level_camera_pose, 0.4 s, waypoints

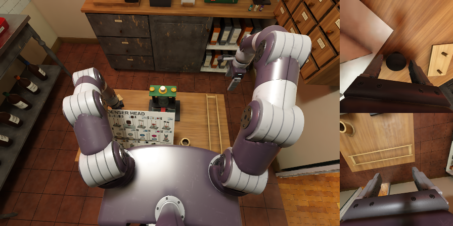R 313 619 500, 0 100 0, 5 0 100, 83. L -332 899 456, 1 100 1, -42 0 91, 71. Base. Head 3 63. Camera 932, 0 89 45, 100 0 0
R578655375500600500505500600083 L417725364501600501458500591071 B500500500 E500500

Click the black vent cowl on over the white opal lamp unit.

L417725364501600501458500591031
